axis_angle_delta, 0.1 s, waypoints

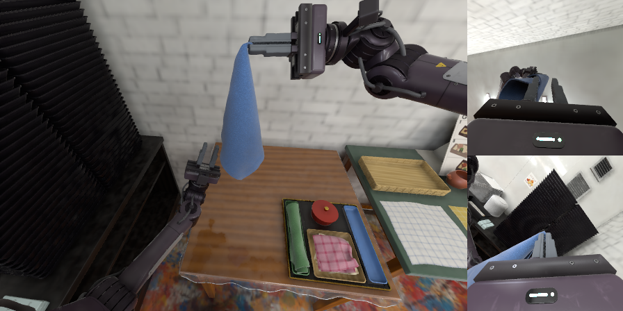R 519 9 1362, -18 98 0, 57 10 82, 2. L 555 124 1070, 26 -31 91, -16 92 36, 26. Base. Head 6 44. Camera 138 8 1453, 71 8 -70, 11 -99 0

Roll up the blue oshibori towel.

right position: 0.1 0.8 2.2; rotation: 0.46 -0.15 -0.87 0.3; gripper: 0.3
left position: -0.3 -1.6 1.9; rotation: -0.63 0.71 0.32 8.5
base: 0.0 0.0 0.0
head: -0.1 0.4
